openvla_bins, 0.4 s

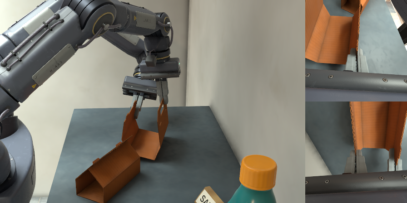R 33 -5 1237, 12 93 34, -98 5 19, 1. L -58 39 1302, -20 86 -47, -98 -18 10, 2. Base. Camera 581, 0 -93 -36

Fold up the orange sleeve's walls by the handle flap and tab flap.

128 127 128 128 125 126 0 127 127 128 128 125 128 0 128 128 128
